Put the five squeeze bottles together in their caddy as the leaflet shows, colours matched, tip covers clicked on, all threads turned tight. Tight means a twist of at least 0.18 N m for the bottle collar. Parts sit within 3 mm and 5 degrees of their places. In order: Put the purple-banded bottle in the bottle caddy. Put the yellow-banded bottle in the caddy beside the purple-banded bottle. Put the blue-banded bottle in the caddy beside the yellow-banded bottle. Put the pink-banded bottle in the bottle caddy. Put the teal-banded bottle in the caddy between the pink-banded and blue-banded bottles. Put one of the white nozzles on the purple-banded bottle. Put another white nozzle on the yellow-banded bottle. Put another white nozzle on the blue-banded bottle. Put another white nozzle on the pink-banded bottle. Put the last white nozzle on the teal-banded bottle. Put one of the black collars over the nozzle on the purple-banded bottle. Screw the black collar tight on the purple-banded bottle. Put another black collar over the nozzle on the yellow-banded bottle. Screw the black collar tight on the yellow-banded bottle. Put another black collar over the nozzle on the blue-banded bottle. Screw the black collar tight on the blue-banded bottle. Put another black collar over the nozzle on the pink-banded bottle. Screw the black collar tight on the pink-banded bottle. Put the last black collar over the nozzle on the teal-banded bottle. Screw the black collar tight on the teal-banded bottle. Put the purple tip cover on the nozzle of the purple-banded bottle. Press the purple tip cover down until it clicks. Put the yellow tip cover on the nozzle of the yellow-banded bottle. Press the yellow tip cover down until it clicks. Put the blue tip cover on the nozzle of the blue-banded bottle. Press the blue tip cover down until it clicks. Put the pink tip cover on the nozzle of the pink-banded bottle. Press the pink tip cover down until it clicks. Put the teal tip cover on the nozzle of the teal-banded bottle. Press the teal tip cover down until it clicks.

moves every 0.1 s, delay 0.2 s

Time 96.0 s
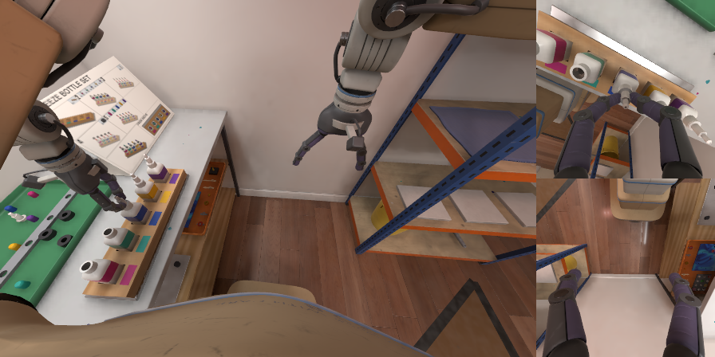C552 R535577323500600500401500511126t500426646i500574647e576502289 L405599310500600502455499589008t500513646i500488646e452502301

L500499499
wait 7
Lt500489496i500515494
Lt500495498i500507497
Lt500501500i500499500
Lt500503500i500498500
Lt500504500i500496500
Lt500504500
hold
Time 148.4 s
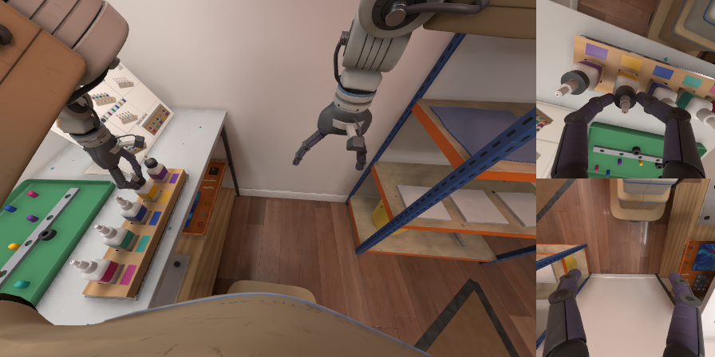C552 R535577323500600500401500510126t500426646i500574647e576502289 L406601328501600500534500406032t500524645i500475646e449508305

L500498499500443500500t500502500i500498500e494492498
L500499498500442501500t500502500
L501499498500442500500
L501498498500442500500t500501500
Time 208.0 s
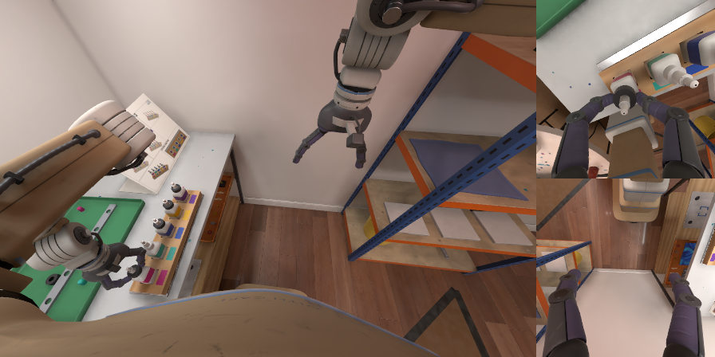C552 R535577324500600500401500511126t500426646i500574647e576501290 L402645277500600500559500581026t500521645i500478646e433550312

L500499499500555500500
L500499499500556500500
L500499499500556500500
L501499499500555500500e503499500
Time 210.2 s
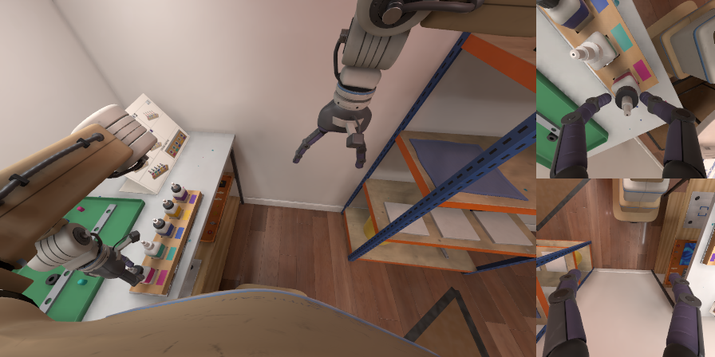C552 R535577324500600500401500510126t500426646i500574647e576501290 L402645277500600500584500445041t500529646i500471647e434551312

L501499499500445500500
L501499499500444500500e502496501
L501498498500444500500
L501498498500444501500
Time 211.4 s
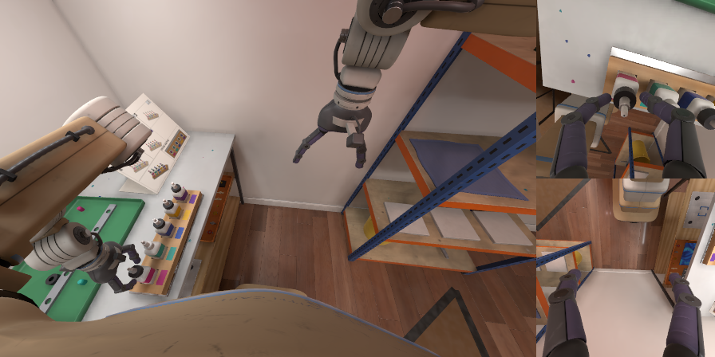C552 R535577324500600500401500511126t500426646i500574647e576501289 L402644277500600500467500595041t500529646i500471647e432548313

L501499499501443500500
L501498499501447500500t500496500i500505500
L501498498500453500500
L501498498500468500500t500496500i500505500e501495501
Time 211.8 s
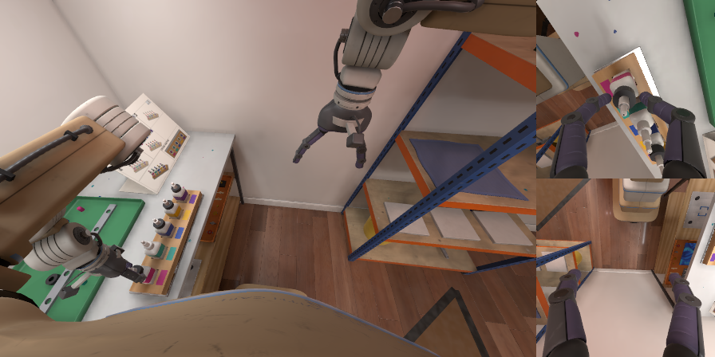C552 R535577324500600500401500510126t500426646i500574647e576501289 L402645277500600500408500539041t500529646i500471647e432548313

L501498498500485500500t500496500i500505500
Lt500496500i500505500
L500499499t500499500i500502500
Lt500490497i500517494
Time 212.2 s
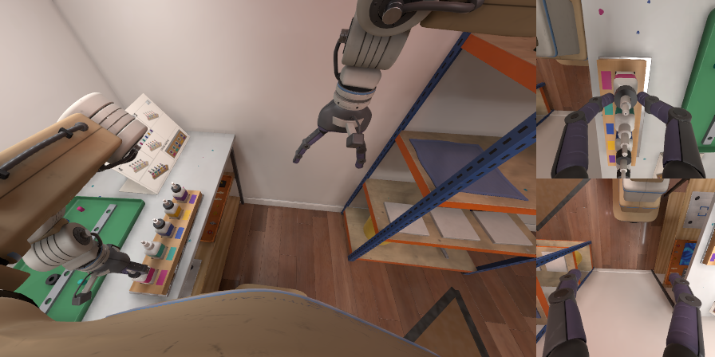C552 R535577324500600500401500510126t500426646i500574647e576501290 L402644277500600500400500502031t500524646i500476647e431547313

Lt500479491i500532485
Lt500472487i500540478
hold
L501498498500515500500t500472487i500539479
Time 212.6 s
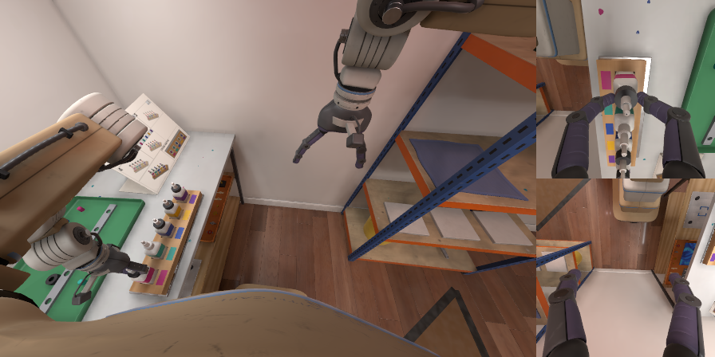C552 R535577324500600500401500511126t500426646i500574647e576502290 L402645277500600500400500502027t500522645i500479646e431547313

L501499498500538500500
L501499499500553500500
L500499499500557500500
L500499499500557500500
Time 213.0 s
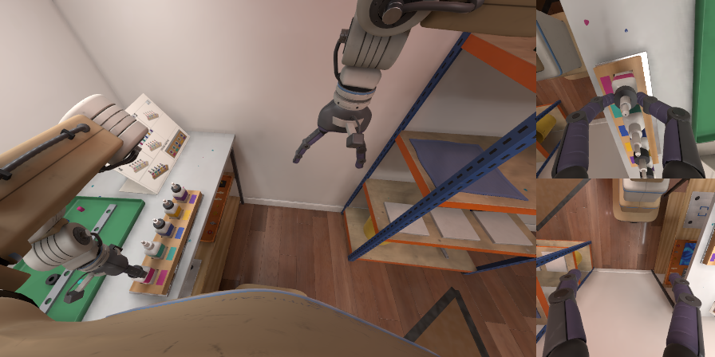C552 R535577324500600500401500510126t500426646i500574647e576501290 L402645277500600500412500548026t500522645i500479646e431548313

L501499499500557501500
L501499498500558501500
L501499498500557500500e501499500
L500499498500558500500
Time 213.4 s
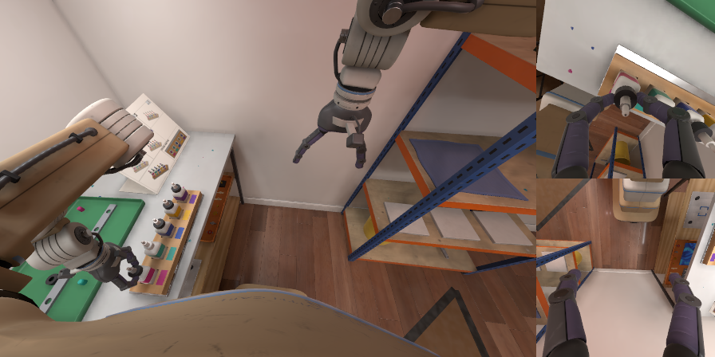C552 R535577324500600500401500511126t500426646i500574647e576501290 L402645277499600500477500597026t500522645i500479646e433550312

L500499499500557500500
L501499499500546500500
L501499498500530500500
L500499498500518500500
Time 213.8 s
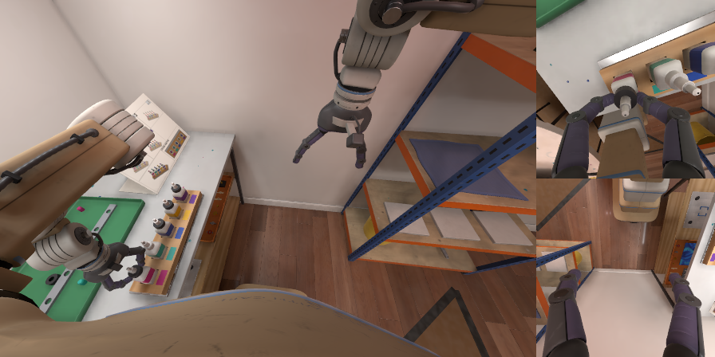C552 R535577324500600500401500511126t500426646i500574647e576501290 L402645277500600500554500584026t500521645i500479646e433550312

L500499499500514500500
L500499499500512500500
L500499498500497500500
hold
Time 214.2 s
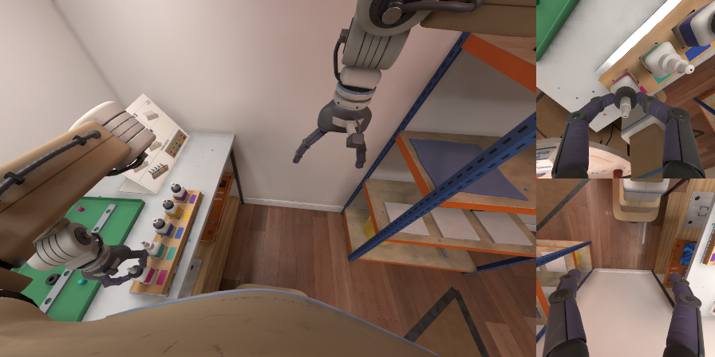C552 R535577324500600500401500511126t500426646i500574647e575501290 L402645277500600500570500571026t500521645i500479646e433550312

hold
hold
hold
L501498499500506500500
L501498499500511500500
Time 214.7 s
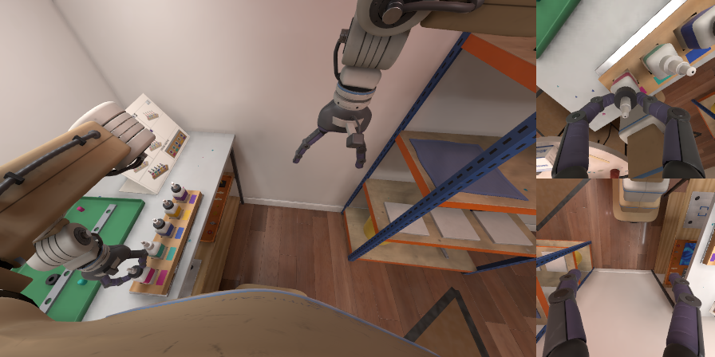C552 R535577324500600500401500510126t500426646i500574647e575501289 L402645277500600500566500575026t500521645i500479646e433550312

L500499498500508500500
L500499498
hold
hold
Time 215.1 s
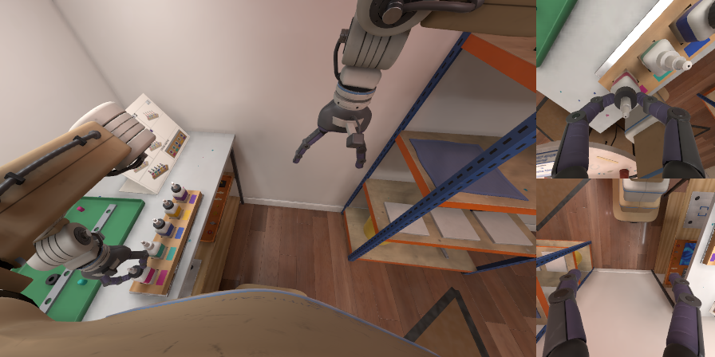C552 R535577324500600500401500511126t500426646i500574647e575501289 L402645277500600500573500569026t500522645i500479646e433550312

Lt500486495i500522492
Lt500501500i500501500
Lt500502500i500498500
Lt500502500i500497500
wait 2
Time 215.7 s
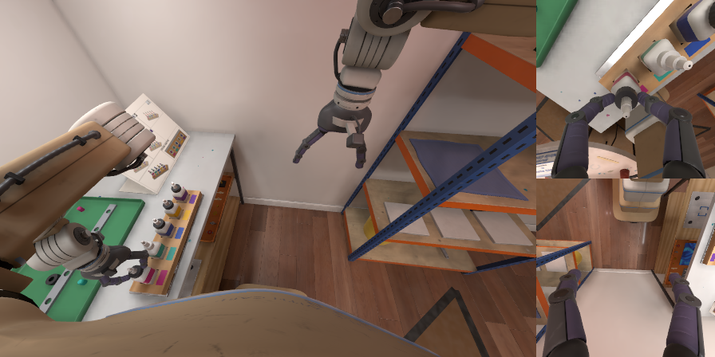C552 R535577324500600500401500511126t500426646i500574647e576501290 L402645277500600500573500568031t500525645i500477646e433550312

L501492499t500506500i500494500
L501482499
L496471500500497500500
L487464502500493500500
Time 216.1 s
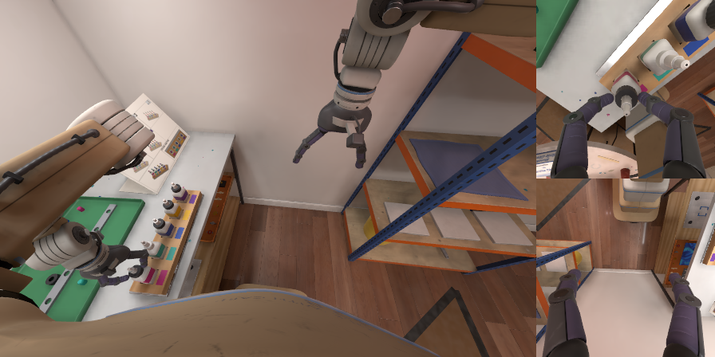C552 R535577324500600500401500511126t500426646i500574647e576501289 L402642277500600500574500568041t500529645i500472646e433547313

L475466506500490500500
L462473509500489500500
L454478511500488500500
L452481511500488500500
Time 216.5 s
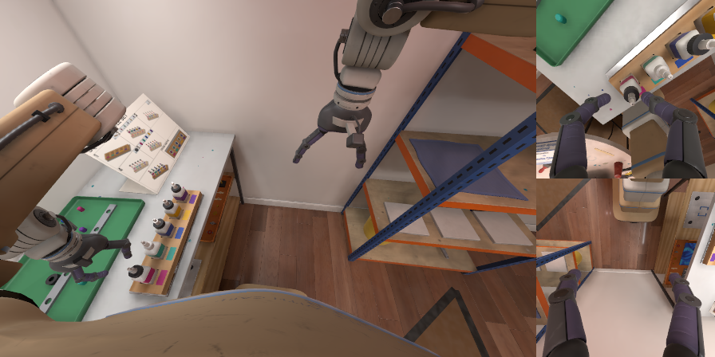C552 R535577324500600500401500511126t500426646i500574647e575501290 L392628280500600500564500577044t500531645i500470646e424534313

L454481511500488500500
L457482510500488500500
L463484509500490501500
L470487507501492501500
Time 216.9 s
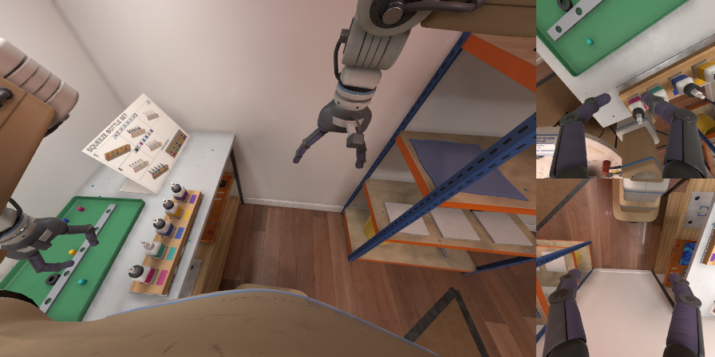C552 R535577324500600500401500511126t500426646i500574647e576501289 L372621285501600500549500587044t500531645i500470646e411528310

L481491504501495501500
L492495500
hold
hold
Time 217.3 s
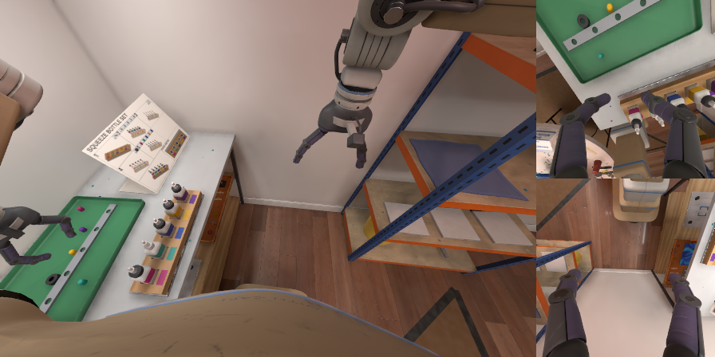C552 R536577324500600500401500510126t500426646i500574647e576501290 L363618288500600500542500591044t500531645i500470646e406525308

hold
R501502498e497504501 L501502499e501502500
R501508498e497510501 L501507499e501510501
R501514498e497516501 L501513499e502520502
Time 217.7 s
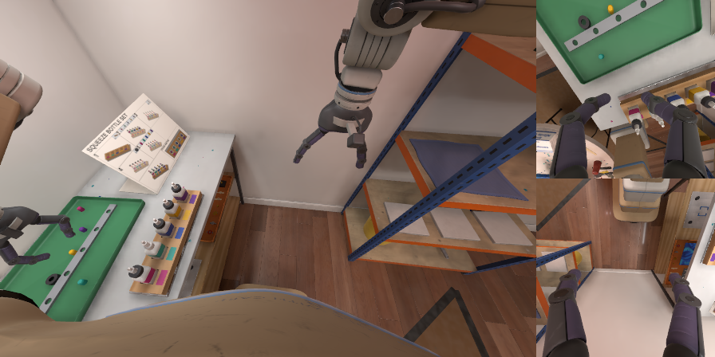C552 R536577324500600500401500511126t500426646i500574647e576502290 L363618288500600500542500591044t500531645i500470646e406525308

R501519498e498520501 L501518499e502526502
R501524498e498524502 L501524499e501530502
R501523498e498523502 L501523499e501528501
R501520498e498522501 L501520498e501525501
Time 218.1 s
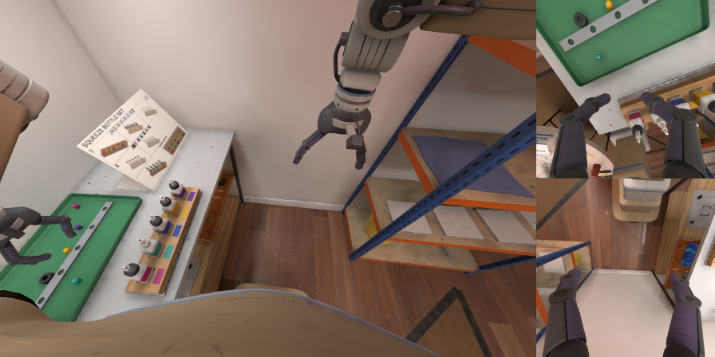C552 R535578324500600500401500510126t500426646i500574647e576501290 L363619288500600500542500591044t500531645i500470646e406526308

R502521498e498523501 L501520498e501526501
R502521498e498522501 L501519499e501525501
R501520498e497521501 L501518499e501524501
R501518498e497521501 L501518499e501523501
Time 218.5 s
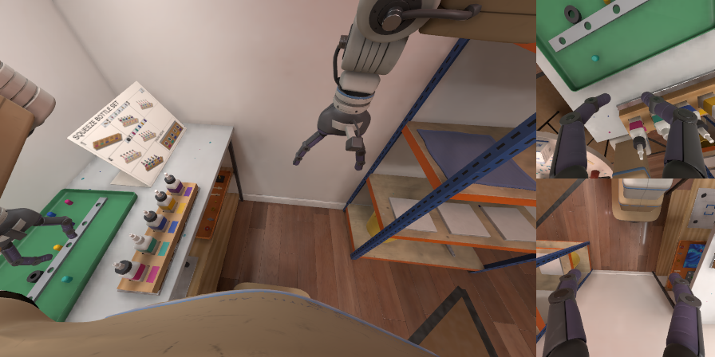C552 R536579324500600500401500511126t500426646i500574647e577503290 L363619287500600500542500591044t500531645i500470646e406530309

R501519498e498521501 L501519498e501523501
R501520498e498521501 L501519498e501524501
R501519499e497521501 L501518499e501523501
R501520499e497522501 L501519499e501524501
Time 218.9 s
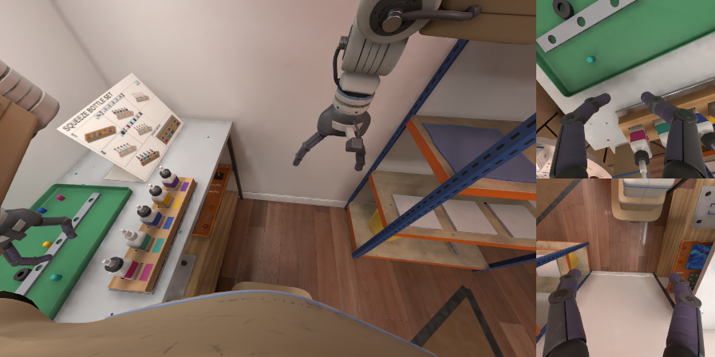C552 R535579324500600500401500511126t500426646i500574647e577502290 L363619287500600500542500591044t500531645i500470646e406530309

R501519498e498522501 L501519499e501524501
R501520498e498522501 L501519499e501525501
R501520498e498521501 L501519499e501525501
R501517498e498519500 L501516498e501523501
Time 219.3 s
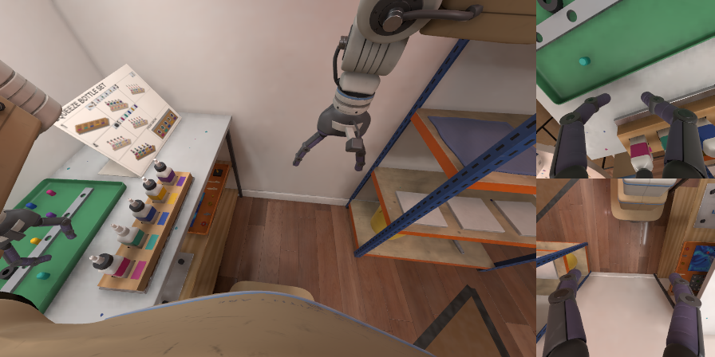C552 R535579323500600500401500511126t500426646i500574647e577502290 L363619287500600500542500591044t500531645i500470646e406532309

R501511498e497516499 L501511498e501519501
R501505498 L501505499e501512500
hold
hold
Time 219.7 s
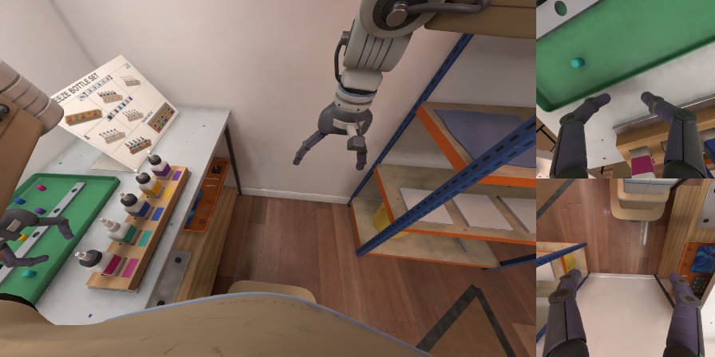C552 R535576323500600500401500510126t500426646i500574647e576501289 L363617286500600500542500591044t500531645i500470646e407532309

hold
hold
L490500496500497500500e489495495
L477501492500494500500e476487489
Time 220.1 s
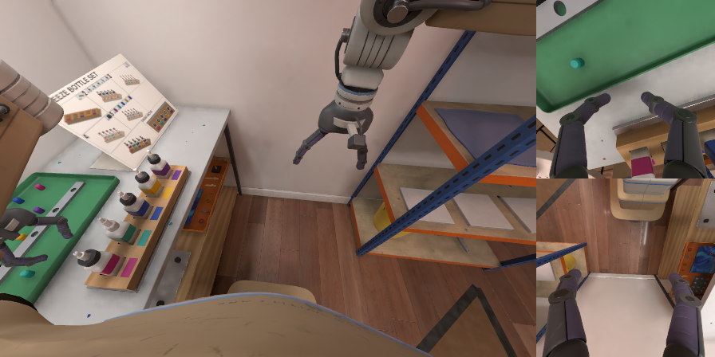C552 R535576323500600500401500510126t500426646i500574647e576501289 L362617287500600500542500591044t500531645i500470646e406532309

R501499498 L464502489500491500500e464482481
L455503487500489500500e458481474
L451504486500488501500e456491469
L449504485500488501500
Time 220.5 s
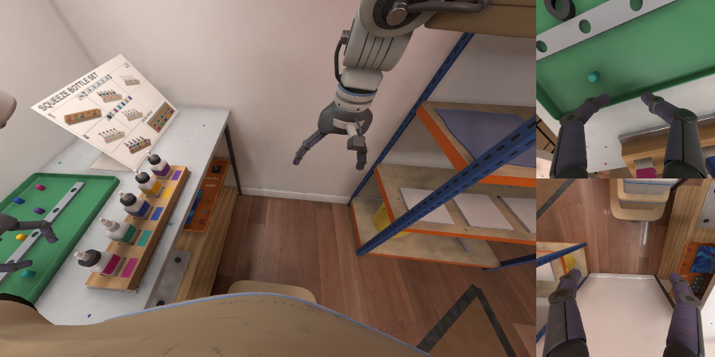C552 R535577323500600500401500511126t500426646i500574647e576501289 L351619283501600500533500594044t500531645i500470646e397528304

L451503486500488501500
L455503487501489501500
L463502489501491501500
L471500491500492501500
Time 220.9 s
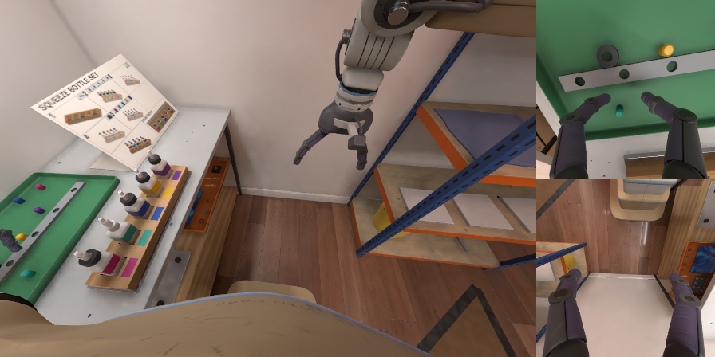C552 R536577323500600500401500510126t500426646i500574647e577501289 L327621277501600499514500599044t500531645i500470646e375527285

L481499494500495501500
L489499497501497501500
L495499498
L499499498
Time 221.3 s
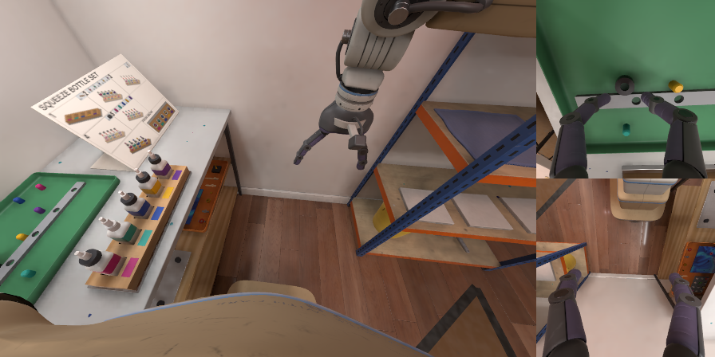C552 R536577323500600500401500510126t500426646i500574647e577501289 L318622275501600500506500600044t500531645i500470646e368529276

hold
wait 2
L501506498500500501500
L501513499500501501500t500496500i500504500
L502515499
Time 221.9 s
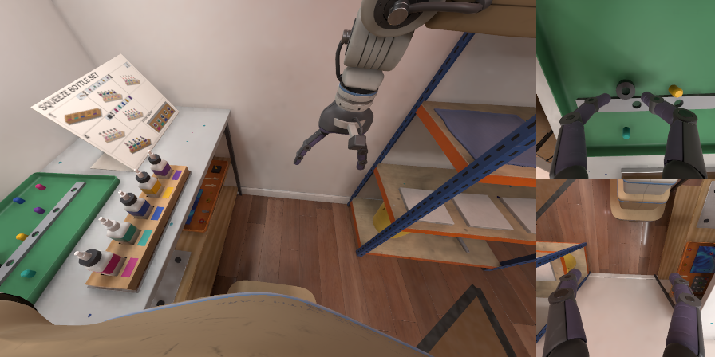C552 R536577323500600500401500511126t500426646i500574647e577501289 L317623275500600500505500600044t500531645i500470646e367530275

L501511499i500504500
L501505499t500496501i500504501
Li500504501
Lt500496500i500505500
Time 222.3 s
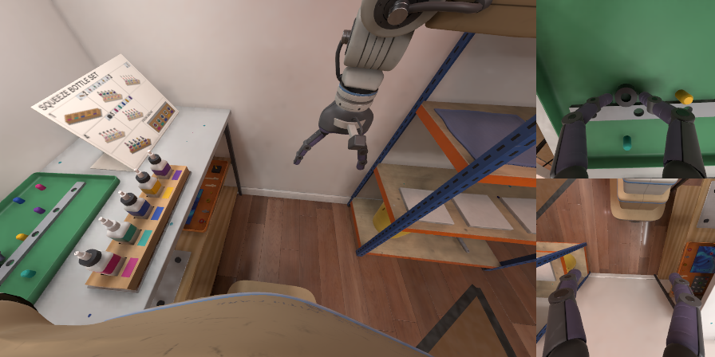C552 R536577323500600500401500510126t500426646i500574647e577501289 L317629275500600500506500600037t500527645i500474646e367534274

R501499499 Lt500495500i500506500
Lt500497500i500503500
Lt500495498i500508497
L503493499500498500500t500491496i500516494
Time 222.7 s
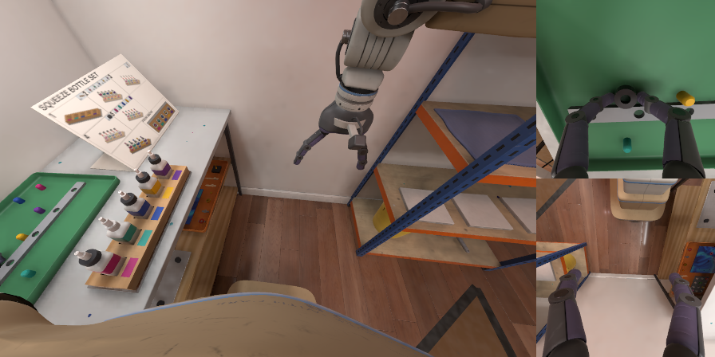C552 R536577323500600500401500511126t500426646i500574647e577501289 L317629275500600500506500600030t500523646i500477647e367534274

L505482500500495500500t500487495i500521492
L515474502500486500500
L530473505500474500500
L541473508500464500500
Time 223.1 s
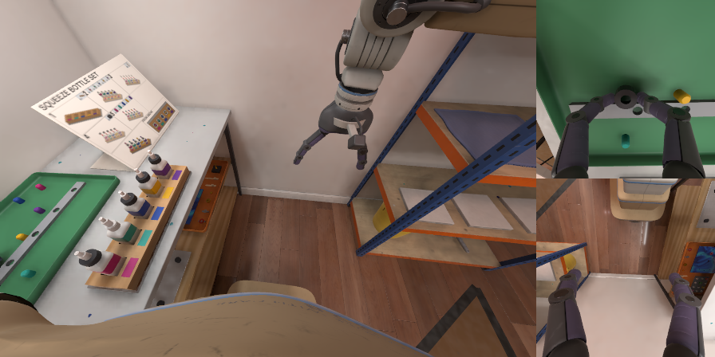C552 R536577323500600500401500511126t500426646i500574647e577501289 L318625275500600500500500600028t500523645i500478646e370529278

L547474509500461499500
L549476509500460499500
L549477509499460499500e538468520
L549477509499460498500
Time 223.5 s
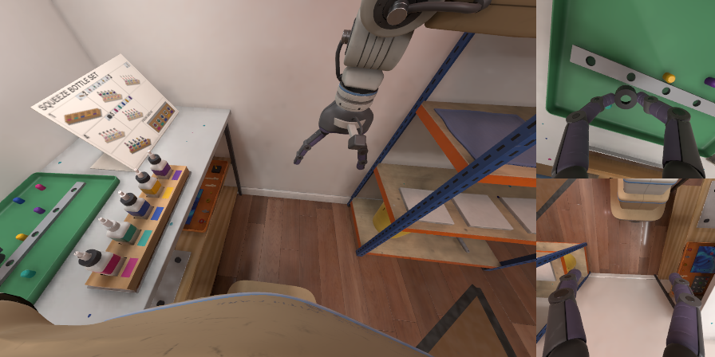C552 R536577323500600500401500511126t500426646i500574647e577501289 L333615279499600501457499590027t500523646i500479646e380518289

L549477509499460498500
L551476510499459499500
L550477510499460499500
L549477510500461498500
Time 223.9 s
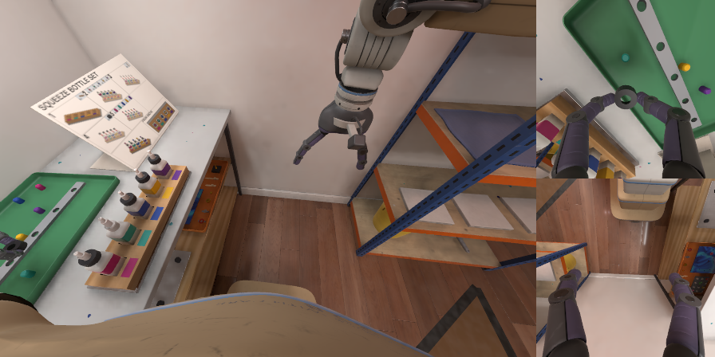C552 R535577323500600500401500510126t500426646i500574647e577501289 L353605283499600500413499550027t500523646i500479646e398504296

L549477509500460498500
L549477509499460498500
L550477510499459499500
L548479509499461499500e551485488
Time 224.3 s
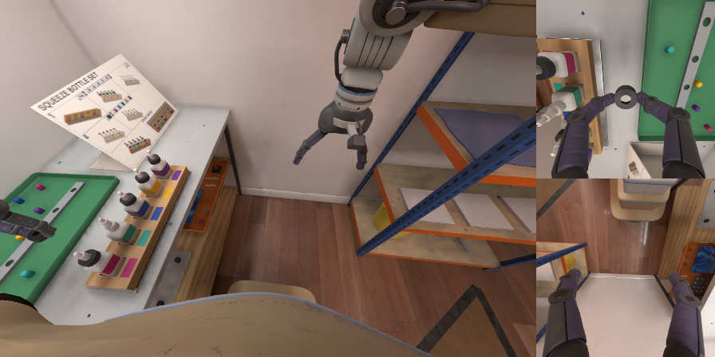C552 R535577323500600500401500511126t500426646i500574647e576501289 L377595289500600500401500485027t500523646i500479646e424492297

L547483509499463498500
L540490507500468498500
L531498505500475499500
L521503503499482499500
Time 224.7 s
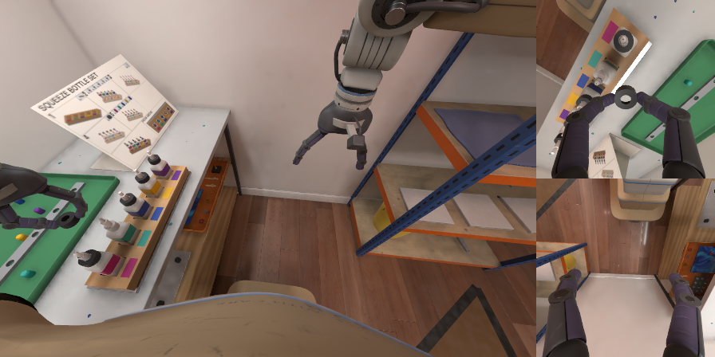C552 R535577323500600500401500511126t500426646i500574647e576501289 L396587293500600500424500435027t500523646i500479646e445487292

L513503502499488499500
L506502500500494499500
L503500499
L501499499500499499500
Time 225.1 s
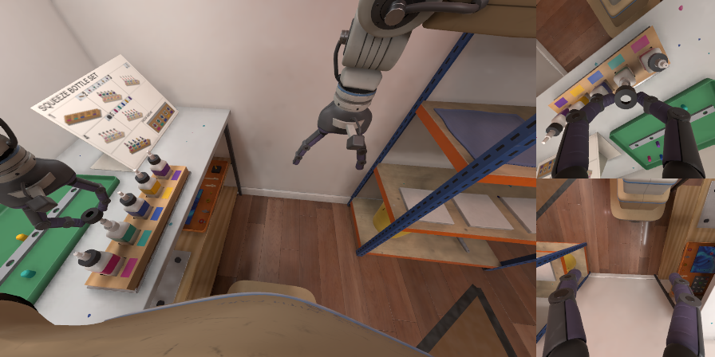C552 R535577323500600500401500511126t500426646i500574647e576501289 L403588295501600499441500419027t500523646i500479646e450489292

L501499499
hold
hold
hold
